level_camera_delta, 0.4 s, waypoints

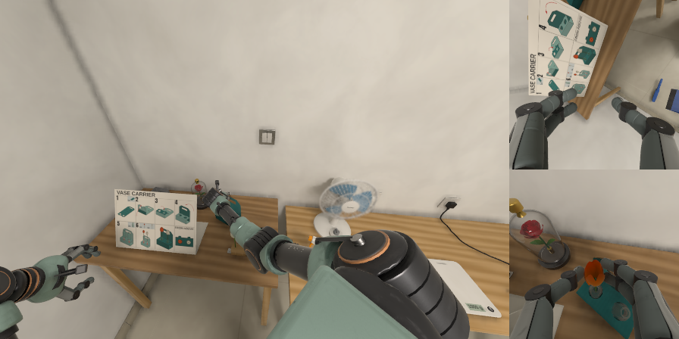R -186 664 679, -7 67 74, 99 -3 12, 23, tips 0 -21 146, 12 17 147, -12 20 147. L -471 509 234, -8 81 57, 19 58 -79, 50, tips 0 34 145, 12 -33 146, -12 -33 146. Base. Head -43 35. Camera 829, 0 58 82, 100 0 0

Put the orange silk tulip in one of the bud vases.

R504496496505500504485t500503499i500497499m500496499 L500500500500500500499t500500500i500500500m500500500 B500500500
